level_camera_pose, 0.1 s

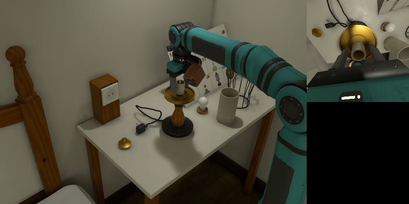R 112 719 1086, 1 100 0, 74 -1 67, 66. Camera 938, 0 59 81, 100 -1 0
R528680521501600500574499567066

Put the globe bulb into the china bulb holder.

R528671522501600500572499569066
